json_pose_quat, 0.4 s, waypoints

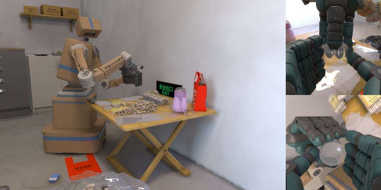R 528 -178 659, 13 74 -66, -6 -66 -75, 54, tips 0 -43 180, 43 36 184, 14 36 184, -14 36 184, -43 36 184. L 534 -141 639, -8 -99 -10, -100 8 0, 49, tips 0 43 180, 43 -32 184, 14 -32 184, -14 -32 184, -43 -32 184. Camera 591 -1979 883, 2 98 -20, 100 -1 1
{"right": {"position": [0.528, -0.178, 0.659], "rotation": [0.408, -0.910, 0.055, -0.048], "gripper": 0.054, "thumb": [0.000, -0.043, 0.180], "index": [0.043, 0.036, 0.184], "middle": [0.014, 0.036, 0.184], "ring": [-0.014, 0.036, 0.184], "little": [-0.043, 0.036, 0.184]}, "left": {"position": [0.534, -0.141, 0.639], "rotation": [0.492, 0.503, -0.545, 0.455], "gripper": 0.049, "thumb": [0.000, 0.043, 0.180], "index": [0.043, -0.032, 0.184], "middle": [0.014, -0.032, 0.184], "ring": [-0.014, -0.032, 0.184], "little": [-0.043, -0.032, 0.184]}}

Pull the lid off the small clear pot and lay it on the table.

{"right": {"position": [0.530, -0.156, 0.641], "rotation": [0.409, -0.910, 0.055, -0.050], "gripper": 0.038, "thumb": [0.000, -0.024, 0.176], "index": [0.043, 0.027, 0.182], "middle": [0.014, 0.026, 0.182], "ring": [-0.014, 0.026, 0.182], "little": [-0.043, 0.027, 0.182]}, "left": {"position": [0.533, -0.145, 0.642], "rotation": [0.494, 0.500, -0.546, 0.456], "gripper": 0.035, "thumb": [0.000, 0.024, 0.176], "index": [0.043, -0.022, 0.182], "middle": [0.014, -0.022, 0.182], "ring": [-0.014, -0.022, 0.182], "little": [-0.043, -0.022, 0.182]}}
